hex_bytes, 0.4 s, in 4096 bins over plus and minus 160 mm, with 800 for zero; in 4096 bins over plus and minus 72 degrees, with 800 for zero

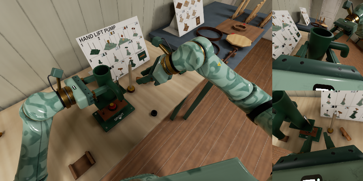R 24 349 339, -65 71 27, 38 0 92, 40. L -118 333 306, 74 16 65, 66 -1 -75, 58. Base. Head -12 52. Camera 583, 0 79 61, 100 0 0

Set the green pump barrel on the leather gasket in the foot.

800800800800800800A325747FA86480080080090B800800800800800
